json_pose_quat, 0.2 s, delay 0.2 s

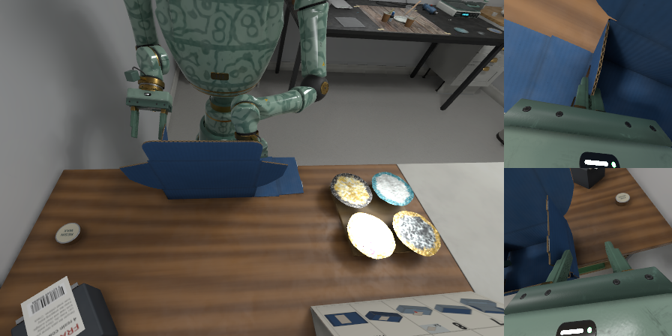R 387 -184 928, 79 -2 -61, 1 -100 4, 62. L 444 113 818, 43 13 -90, 25 -97 -2, 2. Base. Camera 854 72 1395, -61 7 -79, 0 100 8
{"right": {"position": [0.387, -0.184, 0.928], "rotation": [0.018, 0.898, 0.014, 0.440], "gripper": 0.062}, "left": {"position": [0.444, 0.113, 0.818], "rotation": [0.038, -0.966, -0.118, -0.226], "gripper": 0.002}, "base": [0.000, 0.000, 0.000]}

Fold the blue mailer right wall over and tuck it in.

{"right": {"position": [0.454, -0.153, 0.925], "rotation": [-0.039, 0.959, 0.041, 0.277]}, "left": {"position": [0.443, 0.114, 0.808], "rotation": [0.036, -0.967, -0.119, -0.223], "gripper": 0.000}}
